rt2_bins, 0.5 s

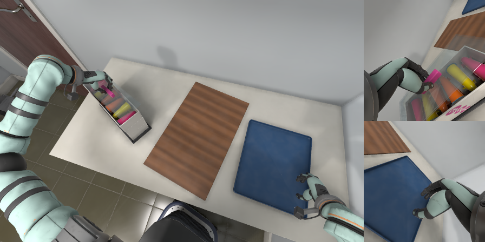R 508 -207 134, 0 0 -100, 98 21 0, 38, tips 13 14 105, 18 64 105, 3 65 106. L 428 565 233, 1 0 -100, -98 22 -1, 8, tips 14 -28 104, 18 -49 105, 4 -48 105. Base. Camera 277 84 760, 33 27 -91, 55 -84 -5

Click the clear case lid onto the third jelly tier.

0 128 128 128 128 128 128 134 128 128 128 128 128 128 128 128 128 123 134 122 128 128 126 255 128 128 128 128 128 128 128 128 128 128 128 128
